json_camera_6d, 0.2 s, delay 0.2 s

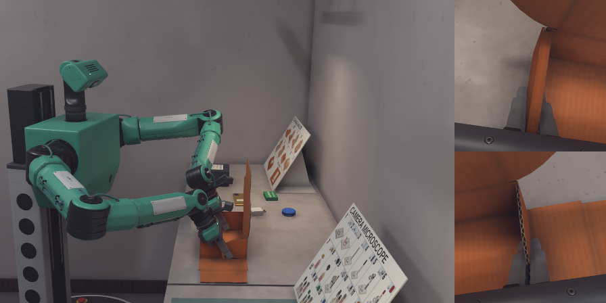R 5 326 1645, 53 82 23, 4 25 -97, 2. L -5 267 1861, 46 85 24, 3 26 -97, 10. Base. Camera 757, 2 -97 -26
{"right": {"position": [0.005, 0.326, 1.645], "rotation": [0.849, -0.519, -0.099, 0.037, 0.245, -0.969], "gripper": 0.002}, "left": {"position": [-0.005, 0.267, 1.861], "rotation": [0.885, -0.454, -0.098, 0.025, 0.258, -0.966], "gripper": 0.010}, "base": [0.000, 0.000, 0.000]}

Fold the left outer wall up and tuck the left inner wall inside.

{"right": {"position": [0.004, 0.337, 1.648], "rotation": [0.847, -0.523, -0.090, 0.039, 0.230, -0.972], "gripper": 0.001}, "left": {"position": [-0.004, 0.290, 1.863], "rotation": [0.877, -0.471, -0.097, 0.024, 0.244, -0.969], "gripper": 0.008}, "base": [0.000, 0.000, 0.000]}
